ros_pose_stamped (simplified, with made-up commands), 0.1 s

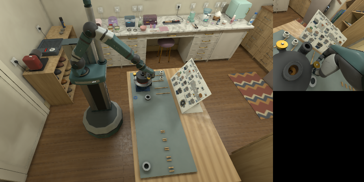R 173 582 1071, 0 0 -100, 22 98 0, 12, tips 15 28 124, 16 67 125, 6 43 74. Base. Camera 985 396 1921, -62 6 -78, 10 99 0
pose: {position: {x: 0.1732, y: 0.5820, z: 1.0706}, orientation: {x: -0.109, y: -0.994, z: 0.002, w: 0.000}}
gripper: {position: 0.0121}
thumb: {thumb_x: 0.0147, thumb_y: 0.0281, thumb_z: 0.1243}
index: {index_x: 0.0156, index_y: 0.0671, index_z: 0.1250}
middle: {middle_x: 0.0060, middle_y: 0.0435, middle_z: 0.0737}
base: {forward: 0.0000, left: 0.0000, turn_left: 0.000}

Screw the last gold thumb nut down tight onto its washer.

pose: {position: {x: 0.1731, y: 0.5820, z: 1.0706}, orientation: {x: -0.109, y: -0.994, z: 0.002, w: 0.000}}
gripper: {position: 0.0000}
thumb: {thumb_x: 0.0158, thumb_y: 0.0406, thumb_z: 0.1211}
index: {index_x: 0.0163, index_y: 0.0552, index_z: 0.1223}
middle: {middle_x: 0.0062, middle_y: 0.0435, middle_z: 0.0708}
